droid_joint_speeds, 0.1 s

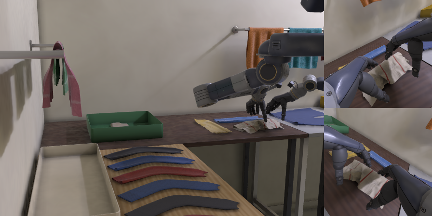R joints 54 69 -97 110 49 -47 51, 484 -67 78, 2 33 -94, 94 32 13, 96, tips 15 -10 124, 21 100 126, 4 103 125, -13 104 121, -28 103 103. L joints 40 67 -97 114 26 -64 83, 473 18 79, 10 -32 -94, -99 9 -13, 96, tips 15 9 124, 21 -103 125, 4 -104 125, -12 -104 121, -28 -102 104. Torso joints 487. Base. Camera -1135 972 468, 95 -25 -19, -26 -97 0

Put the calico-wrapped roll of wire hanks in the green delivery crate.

[-0.11, 0.12, -0.02, -0.13, 0.10, 0.05, 0.02, 0.00, 0.000, 0.000, 0.000, 0.000, 0.000, 0.000, 0.000, 0.000, 0.000, 0.000, 0.000, 0.000, 0.000, 0.000, 0.000, -0.03, 0.00, 0.04, -0.12, 0.08, 0.09, -0.06, 0.00, 0.000, 0.000, 0.000, 0.000, 0.000, 0.000, 0.000, 0.000, 0.000, 0.000, 0.000, 0.000, 0.000, 0.000, 0.000, 0.007, 0.000, 0.000, 0.00]
